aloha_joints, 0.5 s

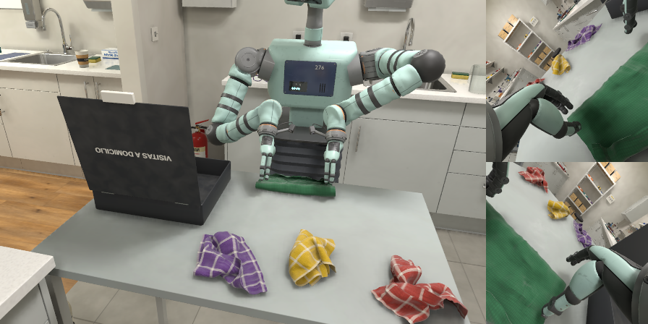R joints 31 23 -36 127 47 -126 93, 440 -99 57, 9 0 -100, 100 0 9, 81, tips 12 -10 103, 18 86 105, 3 89 105. L joints 103 46 -113 127 59 -85 148, 441 93 57, 8 0 -100, -100 0 -8, 25, tips 13 -20 104, 18 -58 105, 3 -59 105. Torso joints 252. Base. Camera 1502 36 598, -88 -18 -43, -20 98 1
[1.789, 0.797, -1.972, 2.214, 1.038, -1.481, 2.583, 0.31, 0.013, -0.020, 0.104, 0.018, -0.058, 0.105, 0.003, -0.059, 0.105, 0.539, 0.407, -0.620, 2.208, 0.820, -2.192, 1.628, 1.00, 0.012, -0.010, 0.103, 0.018, 0.086, 0.105, 0.003, 0.089, 0.105, 0.252, 0.000, 0.000, 0.000]

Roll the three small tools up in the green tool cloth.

[1.782, 0.796, -1.974, 2.211, 1.030, -1.481, 2.585, 0.31, 0.013, -0.020, 0.104, 0.018, -0.058, 0.105, 0.003, -0.059, 0.105, 0.536, 0.413, -0.626, 2.205, 0.811, -2.176, 1.624, 0.69, 0.012, 0.007, 0.104, 0.018, 0.073, 0.106, 0.003, 0.075, 0.105, 0.252, 0.000, 0.000, 0.000]
